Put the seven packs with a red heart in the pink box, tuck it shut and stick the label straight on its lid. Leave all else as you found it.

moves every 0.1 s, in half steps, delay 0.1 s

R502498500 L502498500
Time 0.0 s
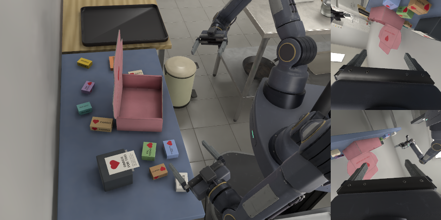C547 R553698517462515409586468459110e605619553 L527689383446507584420527446110e583611336

R502504500 L502504500
R502514500e500516500 L502514500e500516500
R502530498e500532500 L502530498e502532500
R502544498e500544500 L502544498e498546500
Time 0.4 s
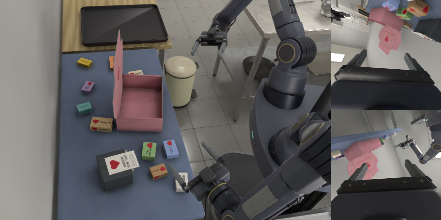C547 R553701517462515409586468460110e605623553 L527693383446507584420527446110e583614336

R500552500e495552503 L502552500e493552495
R500548500e497548504 L500548500e494548497
R502540500e500542500 L500540498e500542500
R502540500e500542500 L502540498e502542500
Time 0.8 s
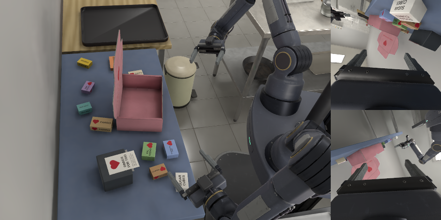C547 R552712517462515409586468459110e605633554 L526703383446507584420527446110e582624335

R502542500e500544500 L502542500e500544500
R502540498e500540500 L502538500e500540502
R502540498e500540500 L502538500e500540500
R500538500e500540500 L502538500e500540500
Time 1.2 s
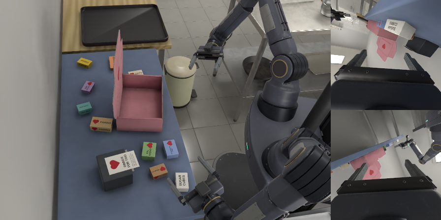C547 R553721517462515409586468459110e605642554 L527712383446507584420527446110e582633335

R500530500e503534496 L502532500e504534503
R502518500e503524494 L502520500e507524507
hold
hold
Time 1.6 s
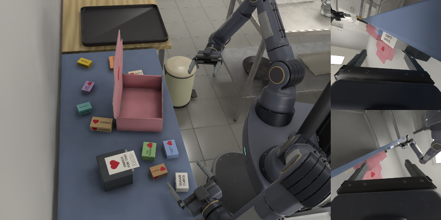C547 R553725517462515409586468459110e605647553 L527717383446507584420527446110e583638336

hold
L500500498
hold
R502488500 L502488500
R502466500 L502466500
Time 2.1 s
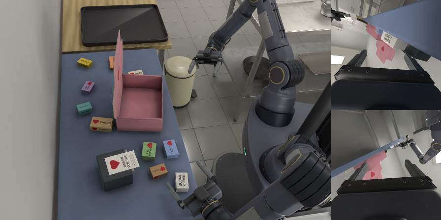C547 R553725517462515409586468459110e605647553 L526717383446507584420527446110e583638336

R502436498 L502438500497502504500
R500408498 L502418500493508507500
R500404500505496505500 L502424500486514512500
R502414500512488510500 L502448498481520517500
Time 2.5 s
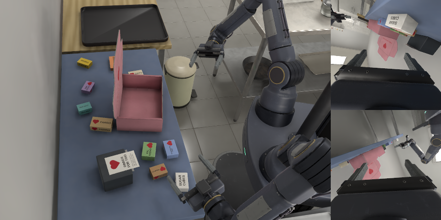C547 R553713517462515409586468459110e610638548 L527705383448508585418524448110e590630342

R502438502518480515500 L502472498479522519500
R500464502521476518500 L502488498476524520500
R502484502523476520500 L504494499476524520500
R502492502523476520500 L504496499476524520500
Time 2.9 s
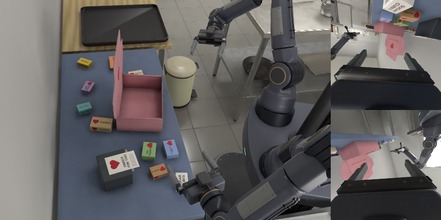C547 R552699517472523407593481468110e614630540 L527698383460516590409505459110e594625346

R501494504523478520500 L504496499476522520500
R499496504523476520500 L502496498476522520500
R501498504523476520500 L503496496476524520500
R501498504523476520500 L503498496476524520500
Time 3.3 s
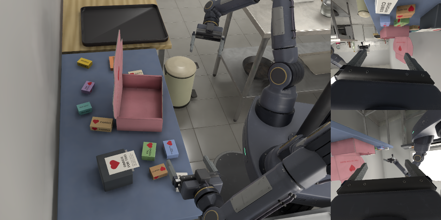C547 R552698518486538409599502485110e614628538 L527697383474529592404483479110e594624348

R499496506525476520500 L503498496476524520500
R499496506525478518500 L503498496476524520500
R499498506525476520500 L501496496476524520500
R499498506523476520500 L501496496476522520500
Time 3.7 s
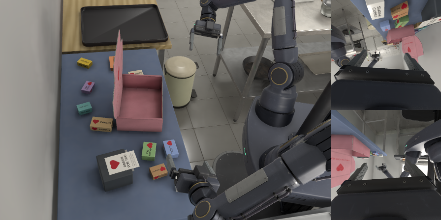C547 R552697519494553415598517504110e614626535 L527697382486542590406466501110e594623349

R499498506523476518500 L501498496476522520500
R499496508525476520500 L501498494474524520500
R499496508525476520500 L501498494476524520500
R499496508523476520500 L501496494476524520500
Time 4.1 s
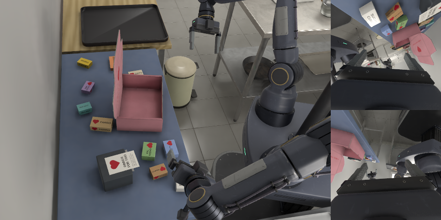C547 R551697521500565424593528523110e615625534 L527696381492554584413456521110e595622351

R497496508523476520500 L501496494476524520500
R497496508523478520500 L501496494476524520500
R497496508525478520500 L499498494476524520500
R497496508525476518500 L497496491474522520500
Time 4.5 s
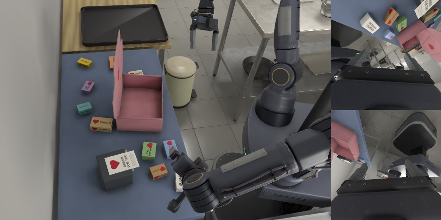C547 R550697523501579439581535547110e618622530 L527696380498569572428448547110e597621353

R495496507523476518500 L499496492476522520500
R494494509525476520500 L499496494476524520500
R496494510525476520500 L499496494476524520500
R496494510523476520500 L497496493474524520500
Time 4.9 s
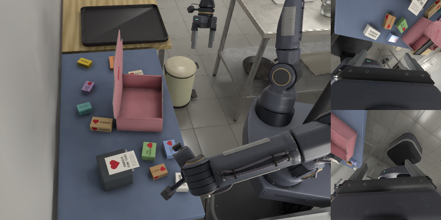C547 R549696524499589455566535567110e621620527 L526695378498580559446449567110e600619355

R494494509523476520500 L497496491474524520500
R492494509525478520500 L497496491476524520500
R495494507525478518500 L497494491476522520500
R495492507523476518500 L497494493476522520500
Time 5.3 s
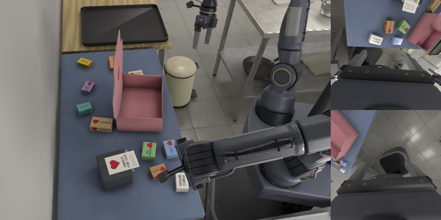C547 R547695526492595471548530583110e626618523 L525694376494589545467456584110e604617357

R492492509523476520500 L495494493476522520500
R492492509523478520500 L495494493476524520500
R493492507525476520500 L495494491476524520500
R493492507525476520500 L497494491476522520500
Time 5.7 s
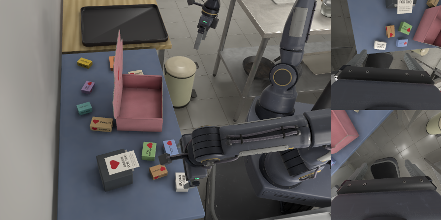C547 R546693528482597485528520594110e631616520 L524693375486594530489469594110e608616358

R492492509523478518500 L497494493476524520500
R495492507520480515500 L495492493476524520500
R495492505518482515500 L493492493477522518500
R495492503516486513500 L495492495479518517500
